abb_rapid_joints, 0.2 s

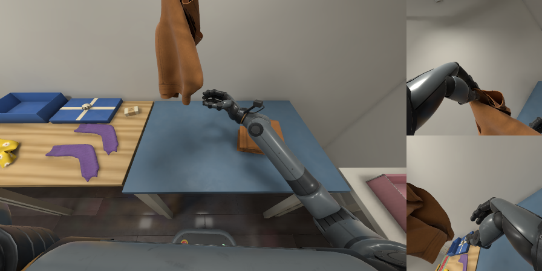R joints 17 33 -24 118 75 -23 63, 575 5 985, -4 99 10, 100 4 0, 35, tips 17 23 123, 26 73 124, 6 75 124, -15 74 121. L joints 93 78 -43 120 76 -63 49, 545 74 1317, 51 -26 -82, -73 38 -57, 0, tips 15 -39 125, 24 -50 125, 6 -52 126, -13 -48 121. Torso joints 550. Base. Head 2 50. Camera 127 3 1301, 64 2 -77, 3 -100 0
T_ROB_R: MoveAbsJ [16.9,32.6,-23.6,117.6,75.1,-23.3,62.6], vmax, fine, tool0;
T_ROB_R: g_MoveTo 34.6;
T_ROB_R: Set_thumb [16.6,22.7,123.2];
T_ROB_R: Set_index [25.9,72.8,124.4];
T_ROB_R: Set_middle [5.6,74.8,124.4];
T_ROB_R: Set_ring [-15.0,74.2,121.1];
T_ROB_L: MoveAbsJ [93.4,77.7,-42.6,120.0,75.7,-63.2,49.5], vmax, fine, tool0;
T_ROB_L: g_MoveTo 0.0;
T_ROB_L: Set_thumb [15.0,-38.7,124.5];
T_ROB_L: Set_index [23.7,-50.3,124.8];
T_ROB_L: Set_middle [5.6,-52.3,125.6];
T_ROB_L: Set_ring [-12.6,-47.9,121.1];
Set_torso [550.3];
Set_base [0.0,0.0,0.0];
Set_head [2.0,50.0];

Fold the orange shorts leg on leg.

T_ROB_R: MoveAbsJ [17.1,30.4,-24.6,116.6,75.1,-21.6,62.1], vmax, fine, tool0;
T_ROB_R: g_MoveTo 34.5;
T_ROB_R: Set_thumb [17.6,22.7,123.2];
T_ROB_R: Set_index [26.0,72.0,124.5];
T_ROB_R: Set_middle [5.6,75.5,124.4];
T_ROB_R: Set_ring [-15.2,73.7,121.1];
T_ROB_L: MoveAbsJ [95.6,77.5,-43.6,118.4,76.9,-63.4,48.7], vmax, fine, tool0;
T_ROB_L: Set_thumb [22.4,-77.3,104.7];
T_ROB_L: Set_index [21.7,-28.7,113.7];
T_ROB_L: Set_middle [5.6,-40.2,118.9];
T_ROB_L: Set_ring [-12.7,-48.2,120.5];
